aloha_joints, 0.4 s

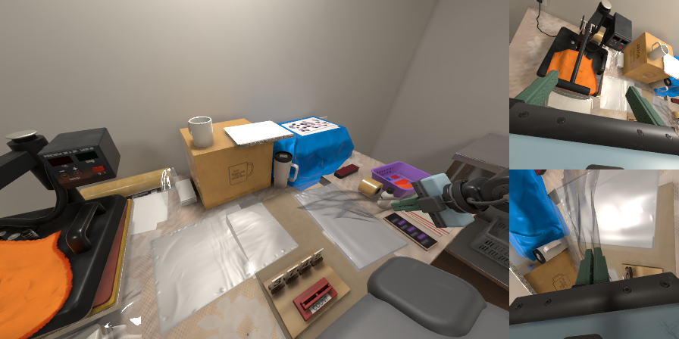R joints 143 134 -99 133 -100 72 96, 295 -561 221, 61 -7 -79, -78 9 -62, 2. L joints 45 105 41 112 114 -88 -139, 367 398 580, 75 -17 -64, -2 -97 24, 110. Torso joints 408. Base. Head -29 34. Camera 190 -42 573, 73 -40 -56, -48 -88 0
[0.783, 1.830, 0.712, 1.955, 1.985, -1.540, -2.430, 1.00, 2.490, 2.333, -1.725, 2.318, -1.751, 1.256, 1.675, 0.02, 0.408, 0.000, 0.000, 0.000, -0.498, 0.591]

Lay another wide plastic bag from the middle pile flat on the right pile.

[0.784, 1.834, 0.714, 1.951, 1.988, -1.540, -2.432, 1.00, 2.305, 2.552, -1.915, 2.347, -1.802, 0.811, 1.487, 0.00, 0.407, 0.000, 0.000, 0.000, -0.498, 0.591]
